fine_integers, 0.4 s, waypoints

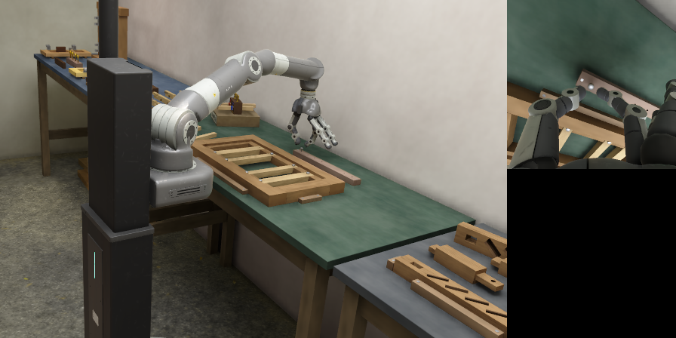R 777 248 971, 0 -2 -100, 39 -92 2, 18, tips 0 -22 176, 30 124 157, 0 19 178, -30 125 157. Base. Camera -623 -1294 1584, 57 75 -34, 81 -58 9
77653,24785,97079,30630,6179,14,1803,0,-2198,17603,3034,12419,15703,0,1935,17805,-3034,12452,15679,0,0,0

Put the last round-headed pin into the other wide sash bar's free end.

77774,24813,95093,30596,6313,23,1775,0,-2186,17609,3034,12426,15696,0,1883,17798,-3034,12459,15672,3,0,1
